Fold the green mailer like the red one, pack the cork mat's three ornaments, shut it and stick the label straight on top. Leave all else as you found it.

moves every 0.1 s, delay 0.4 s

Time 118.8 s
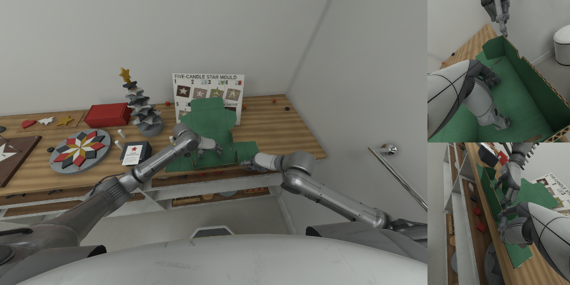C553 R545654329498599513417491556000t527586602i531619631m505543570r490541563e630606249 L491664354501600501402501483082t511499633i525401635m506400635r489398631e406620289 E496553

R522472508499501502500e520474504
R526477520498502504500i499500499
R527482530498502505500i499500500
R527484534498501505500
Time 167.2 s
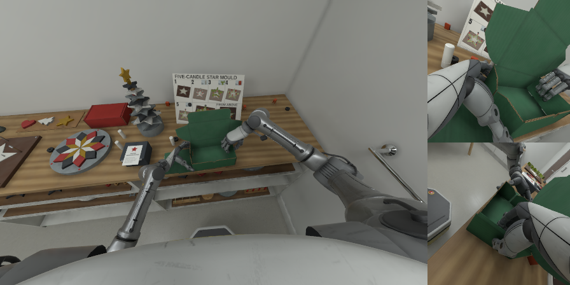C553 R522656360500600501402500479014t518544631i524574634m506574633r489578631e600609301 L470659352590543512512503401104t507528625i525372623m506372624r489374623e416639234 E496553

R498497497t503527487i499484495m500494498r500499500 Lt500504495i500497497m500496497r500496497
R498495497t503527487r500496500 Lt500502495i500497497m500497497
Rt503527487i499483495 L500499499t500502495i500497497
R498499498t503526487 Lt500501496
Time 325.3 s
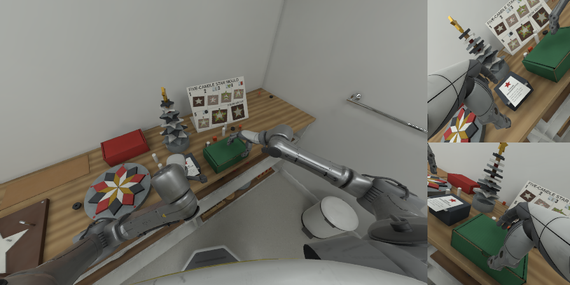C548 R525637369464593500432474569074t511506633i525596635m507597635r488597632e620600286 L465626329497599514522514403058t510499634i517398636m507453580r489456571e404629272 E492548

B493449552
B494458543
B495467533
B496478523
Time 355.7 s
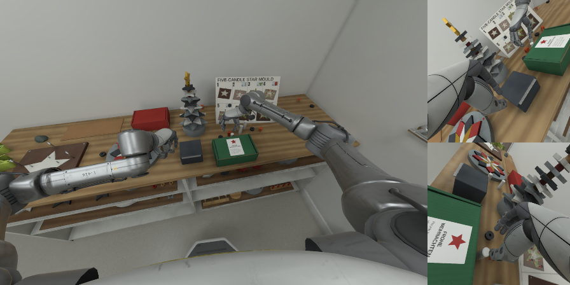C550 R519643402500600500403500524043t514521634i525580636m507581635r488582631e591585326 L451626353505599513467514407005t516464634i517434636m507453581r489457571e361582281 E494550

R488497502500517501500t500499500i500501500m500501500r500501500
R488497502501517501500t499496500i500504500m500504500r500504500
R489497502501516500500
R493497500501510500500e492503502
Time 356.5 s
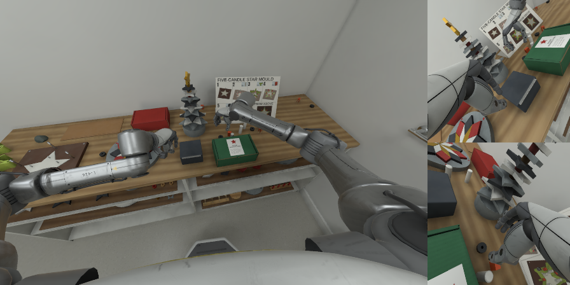C550 R508641405500600500426500567056t513515634i525587636m506587636r489587631e587591324 L451626353505599513467514407005t516464634i517434636m507453581r489457571e361582281 E494550

hold
R502519499500498500500t500503500i500497500m500497500r500497500
R503538499500497500500t500506500m500498500
R503543499t500502500i500499500r500499500
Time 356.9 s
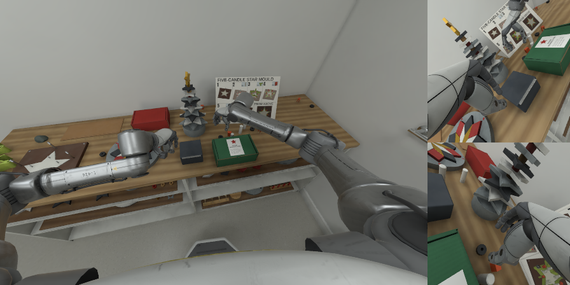C550 R508641405500600500428500569057t513514634i525588636m506587636r489588631e587591324 L451626353505599513467514407005t516464634i517434636m507453581r489457571e361582281 E494550

R503536500500499500500i500499500m500499500r500499500
R501531499
R501527498
R500516498
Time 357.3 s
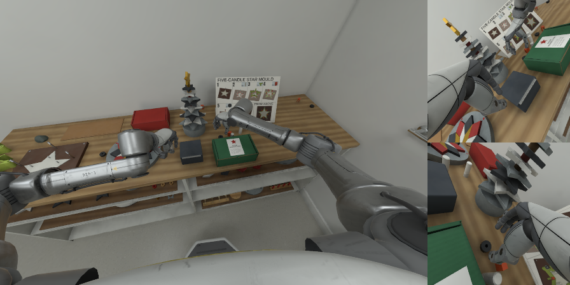C550 R508651406500600500426500567051t513518634i525585636m506585636r489585631e586594323 L451626353505599513467514407005t516464634i517434636m507453581r489457571e361582281 E494550

hold
hold
Rt500502500i500497500m500498500r500498500
Rt501505500i500494500m500495500r500495500
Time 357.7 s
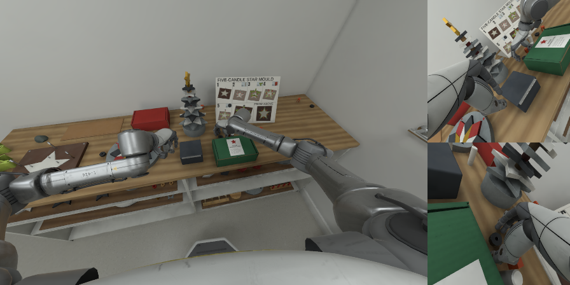C550 R509665405500600500426500567052t513517634i525585636m506585636r489585631e582599321 L451626353505599513467514407005t516464634i517434636m507453581r489457571e361582281 E494550

Rm500495500r500495500
Rt501505500i500494500m500495500r500495500
Rt501504500i500494500m500495500r500495500
Rt501504500i500494500m500495500r500495500
Rt501504500i500494500m500495500r500495500
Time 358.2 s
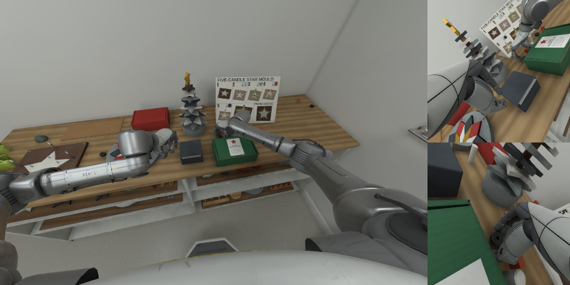C550 R509665406500600500426500567045t513520634i525581636m506581636r489582631e581600321 L451626353505599513467514407005t516464634i517434636m507453581r489457571e361582281 E494550

Rt501504500i500494500m500495500r500495500
Rt501505500i500493500m500495500r500495500
Rt501505500i500493500m500494500r500495500
Rt500500499i500499499m500494500r500495500
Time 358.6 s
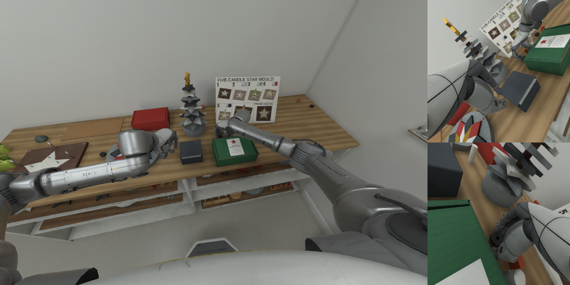C550 R509665406500600500426500567033t514525634i525573636m506575636r489575631e581600321 L451626353505599513467514407005t516464634i517434636m507453581r489457571e361582281 E494550

Rt500503499i500496498m500499499r500494500
Rt501509498i499494498r500493500
Rt502515497i499492498m500499498
Rt501514497m500497499
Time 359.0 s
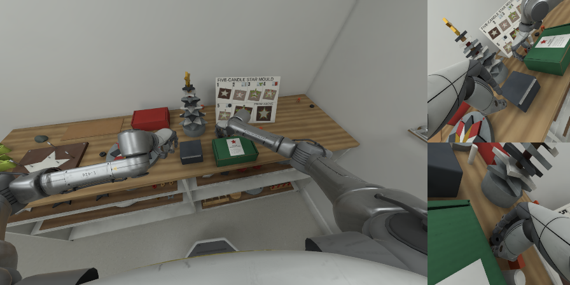C550 R509665406500600500426500567026t515527635i525568637m506569636r489569631e581600321 L451626353505599513467514407005t516464634i517434636m507453581r489457571e361582281 E494550

Rt501513497i499491498
Rt501512497m500496499
Rt501513497
Rt501513497
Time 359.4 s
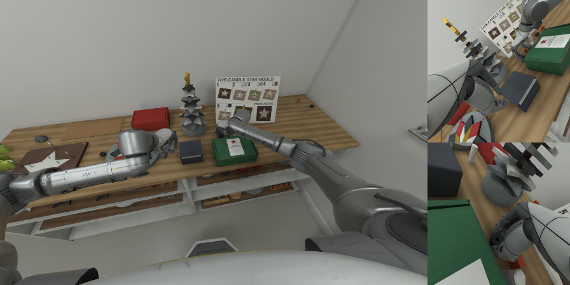C550 R509665406500600500426500567024t515528634i525568636m506570635r489562631e581600321 L451626353505599513467514407005t516464634i517434636m507453581r489457571e361582281 E494550

R501497499t501513497i498490497
R501486499t501514497
R500473499t501514497
R500467499t501514497
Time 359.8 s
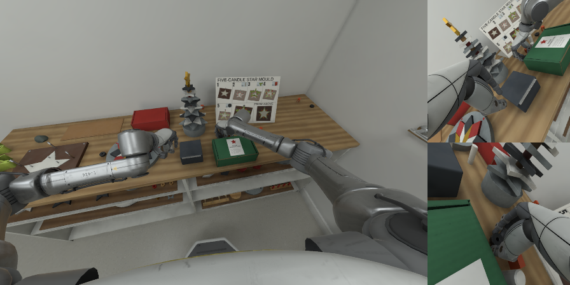C550 R509665406500600500426500567024t515529634i526568636m507569635r489561631e581600321 L451626353505599513467514407005t516464634i517434636m507453581r489457571e361582281 E494550

R501467499t501514497
R507468499t501514497
R514471499500501500500t501514497
R528482500500504500500t501514497
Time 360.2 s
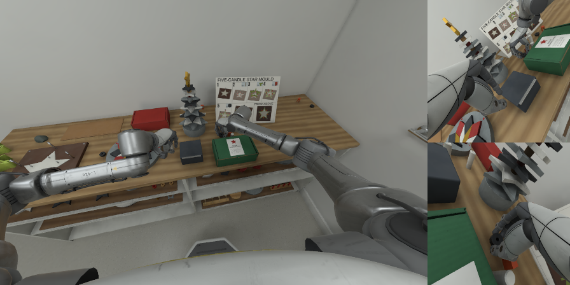C550 R509658406500600500426500567024t515529634i525567636m507569635r489561631e583598321 L451626353505599513467514407005t516464634i517434636m507453581r489457571e361582280 E494550

R540493500500506500500t501514497
R547499500500507500500t501514497
R548500500499508500500t501514497e526494489
R548499500499508500500t501514497
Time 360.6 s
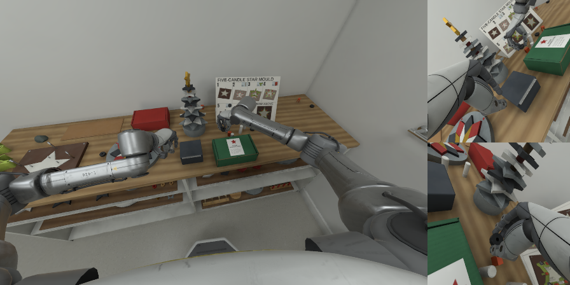C550 R513645406500600501427500568024t515529634i525568636m507569635r489561631e589593322 L451626353505599513467514407005t516464634i517434636m507453581r489457571e361582281 E494550

R547499500500507500500t501514497
R547500500500507500500t501514497
R545500501500507500500t501514497
R538507500500506499500t501514497
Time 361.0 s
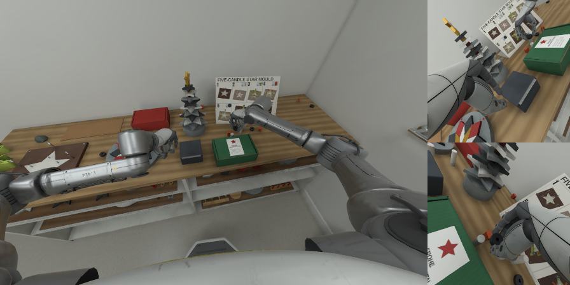C550 R532645406500600500435500576024t515529634i525568636m507569635r489561631e600591317 L451625353505599513467514407005t516464634i517434636m507453581r489457571e361582281 E494550

R528515500500504499500t501514496
R515525499500502500500t501514496
R504529499t501514496
R499531499t501513497
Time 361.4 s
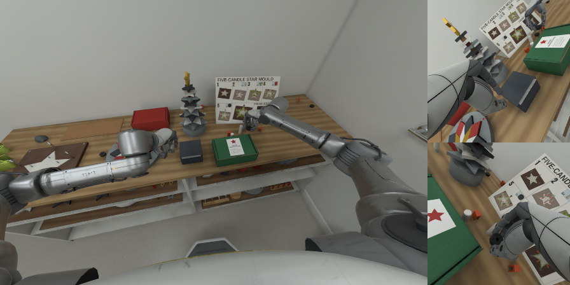C550 R552645407500600500443500582024t515529635i525567636m507569635r489561631e610589311 L451625353505599513467514407005t516464634i517434636m507453581r489457571e361582281 E494550

R499529499t501513497
R500521498t501514497
R500512498t501514497
R500505499t501514497
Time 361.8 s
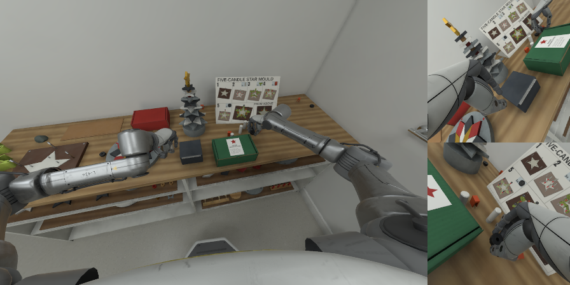C550 R557656407500600500445500583024t515529634i525568636m507569635r489561631e611592308 L451625353505599513467514407005t516464634i517434636m507453581r489457571e361582281 E494550

R500501499t501514497
Rt501514497
Rt501514497
Rt501510498i499493498m500497499
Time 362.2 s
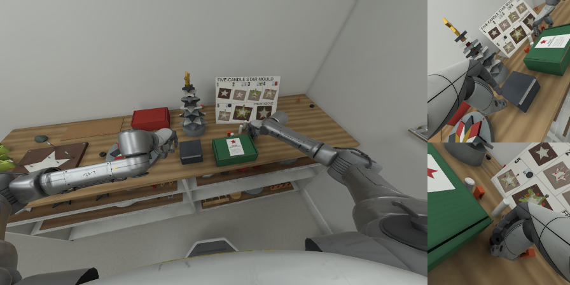C550 R557665407500600500445500583024t515529634i525567636m507569635r489561631e608596308 L451625353505599513467514407005t516464634i517434636m507453581r489457571e361582281 E494550

Rt500504499i500498499m500499499
Rt500499500i500501500m500501500
Rr500501500
Ri500501500m500501500r500502500
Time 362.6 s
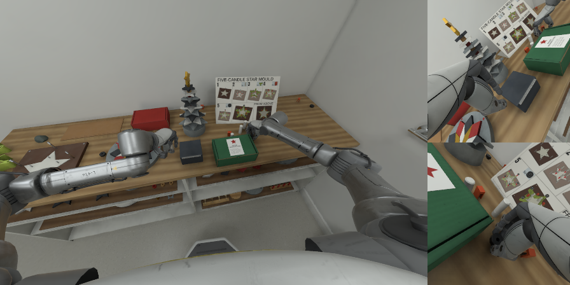C550 R557665407500600500445500583024t515528635i525568636m507569635r489561631e608596308 L451625353505599513467514407005t516464634i517434636m507453581r489457571e361582281 E494550

Rt500499500m500501500
Rt500497500i500503500m500503500r500504500
Rt499494499i499508499m500506500r500508500
Rt499493499i499511499m500509500r500514500
Rt499492500i500511500m500510500r500512500
Rt499496500i500507500m500506500r500513500
Rt500499500i500503500
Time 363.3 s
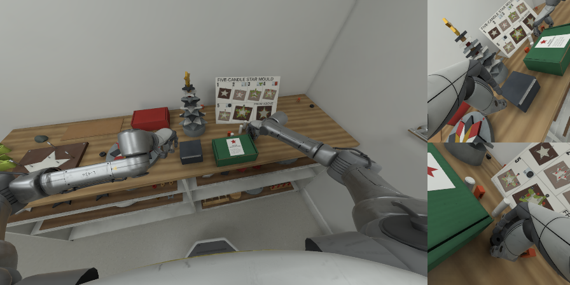C550 R557665407500600500445500584029t514526635i526570636m507572635r489564631e608596308 L451625353505599513467514407005t516464634i517434636m507453581r489457571e361582281 E494550

hold
Rr500501500
hold
hold
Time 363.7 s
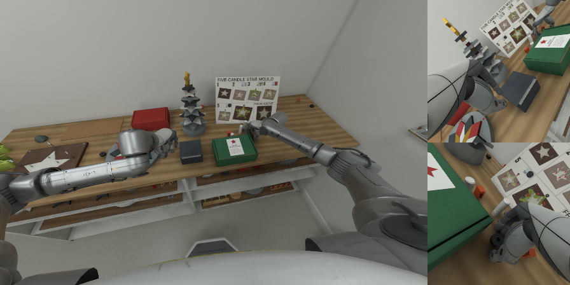C550 R557665407500600500445500584049t513518634i525583636m507583635r489579631e608596308 L451625353505599513467514407005t516464634i517434636m507453581r489457571e361582281 E494550

R499477499
R499455500
R498446506
R495450515500501500500r500499500
R490460528t500501500i500499500
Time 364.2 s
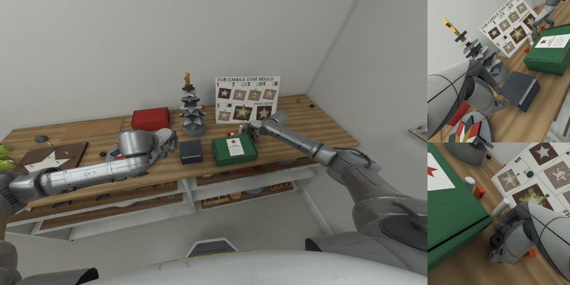C550 R557664407500600500445500584049t513518634i525583635m507583635r489584631e608596308 L451625353505599513467514407005t516464634i517434636m507453581r489457571e361582281 E494550

R486469539500502500500t500502500i500498500m500499500r500499500
R485474545500502500500t500504500
R486477542500502500500t500501500
R491485525
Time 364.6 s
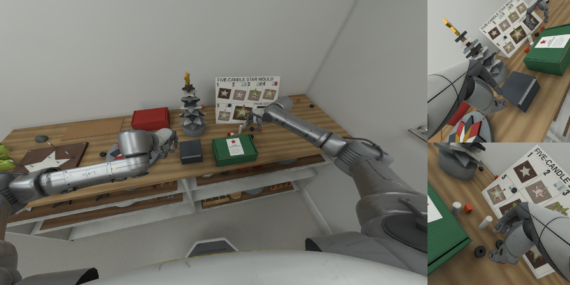C550 R556643412500600500446500584049t513518634i525583635m507583635r489583631e611588311 L451625353505599513467514407005t516464634i517434636m507453581r489457571e361582281 E494550

hold
hold
hold
R500499499
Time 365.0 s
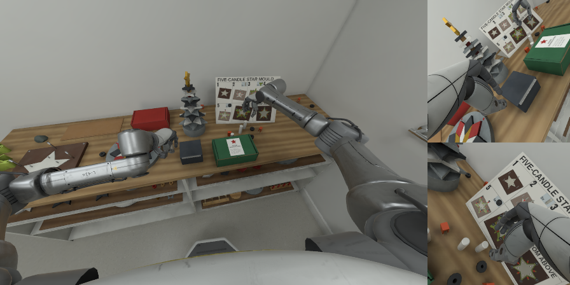C550 R550633429500600499448500585045t514521634i525582635m507582635r489583631e597581325 L451626353505599513467514407005t516464634i517434636m507453581r489457571e361582280 E494550

hold
R499499500
R499500500
Re496496504
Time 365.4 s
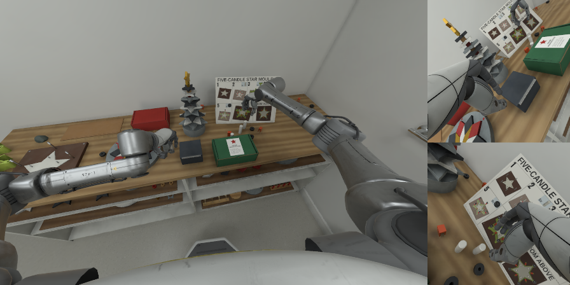C550 R550633430500600500448500585046t514520634i525582635m507582635r489583631e595580327 L451625353505599513467514407005t516464634i517434636m507453581r489457571e361582281 E494550

hold
hold
hold
R500518497r500498500
